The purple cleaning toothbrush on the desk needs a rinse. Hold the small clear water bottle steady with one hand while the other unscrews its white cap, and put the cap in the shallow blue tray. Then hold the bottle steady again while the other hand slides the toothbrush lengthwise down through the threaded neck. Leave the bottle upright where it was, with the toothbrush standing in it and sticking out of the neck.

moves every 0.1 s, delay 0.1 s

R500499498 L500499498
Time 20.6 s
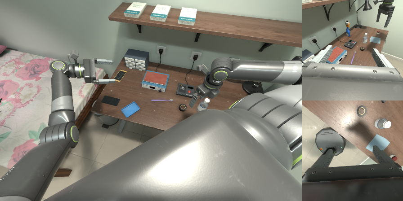C558 R559635331500600500587500549110e623561301 L448611362592529527525512404109e417607276

R500501498e500506500 L500502498
R500508498e500512500 L500508498e500507502
R500516498e500520500 L499516498e499515502
R500522499e500530498 L499522498e500519502
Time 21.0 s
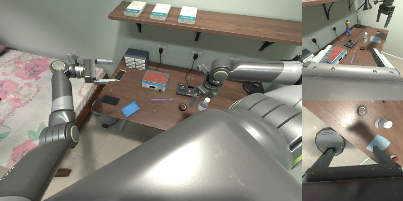C558 R559635331500600500587500549110e623562301 L448612362592529527525512404109e417607277

R500525499e500539495 L500526498e500520501
R500523499e500534497 L500523498e500519501
R501521498e499527499 L500520498e500518502
R500519498e500523500 L499519498e499518502
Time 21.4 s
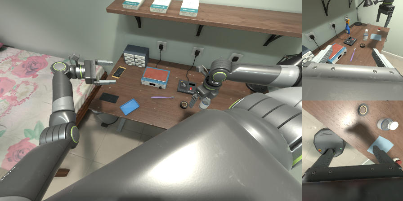C558 R559636331500600500587500549110e623564299 L448613362592529527525512404109e417606276

R500514498e499511504 L499515498e499517503
R500506499e499500506 L500507498e499511503
hold
hold
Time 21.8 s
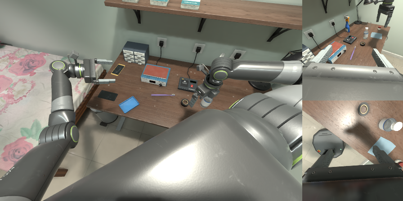C558 R559634331500600500587500549110e623560301 L448611362592529527525512404109e417607276

L500499498
hold
hold
R500499498500504500500
